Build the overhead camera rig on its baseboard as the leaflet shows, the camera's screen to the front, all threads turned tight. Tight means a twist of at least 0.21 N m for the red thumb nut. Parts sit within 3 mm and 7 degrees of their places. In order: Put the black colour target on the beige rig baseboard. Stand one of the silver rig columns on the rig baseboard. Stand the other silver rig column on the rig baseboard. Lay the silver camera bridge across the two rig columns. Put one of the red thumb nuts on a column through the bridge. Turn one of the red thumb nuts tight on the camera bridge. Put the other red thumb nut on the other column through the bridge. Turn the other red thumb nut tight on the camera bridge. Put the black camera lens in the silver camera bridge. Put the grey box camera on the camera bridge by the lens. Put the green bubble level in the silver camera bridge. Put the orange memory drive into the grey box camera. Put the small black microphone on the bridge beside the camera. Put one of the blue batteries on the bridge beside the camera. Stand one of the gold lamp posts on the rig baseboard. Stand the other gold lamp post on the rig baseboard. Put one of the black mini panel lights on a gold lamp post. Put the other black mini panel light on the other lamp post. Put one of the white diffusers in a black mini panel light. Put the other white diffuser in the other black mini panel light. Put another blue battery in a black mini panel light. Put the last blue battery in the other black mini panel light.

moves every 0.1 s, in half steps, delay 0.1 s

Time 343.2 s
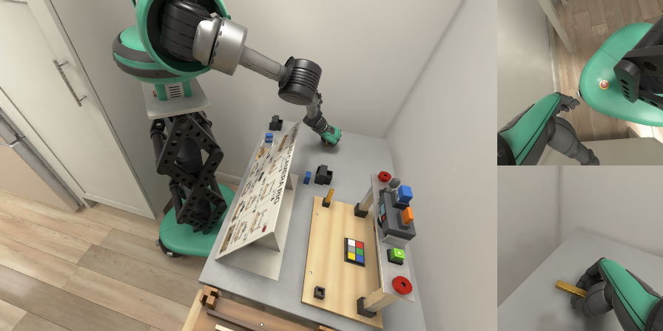C546 R594670459510591541597500475006t516531624i516560626m506544574r490540566l479539560e533569393 L429744510437575481424435492096t515512623i521394624m504394625r487393622l472396602e426611502

Ri500498500
Ri501495498
Rt501509497i502489496m500500498r500500498l500500498
Rt502515495i503484493m500500497r500500497
Rt502516494l501500497
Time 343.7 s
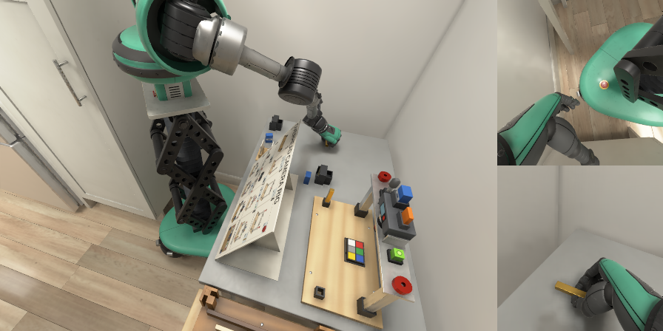C546 R594670459510591541597500475004t515532624i516557625m506544574r490540566l479539559e533568393 L429744510437575481424435492096t515512623i521394624m504394625r487393622l472396602e426611502

R500494500t502516495i503484494m500500497r500500497l501501497
R499476498m500500497r500500497e505490481
R500454500m500500497l500500498e510480466
R500432500497498497500m500500497r500500497l500500498e515462462 Le497500499
R501414502491492495500e519446467
